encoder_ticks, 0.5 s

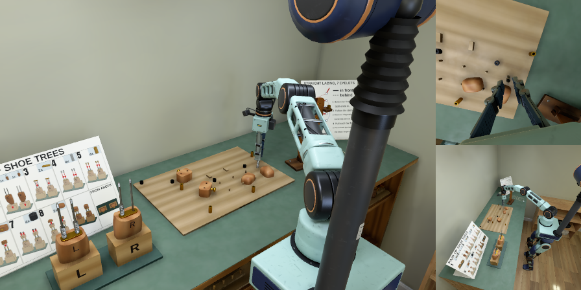R joints 34 71 5 41 -5 69 -61, 615 -365 78, 0 1 -100, 51 -86 -1, 25. Torso joints 438. Base. Camera -309 594 811, 69 -55 -47, -61 -79 3
2434,2850,2108,2509,1994,2835,1356,25,438,0,0,2048

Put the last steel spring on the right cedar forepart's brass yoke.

2434,2881,2107,2505,1993,2808,1355,25,438,0,0,2048
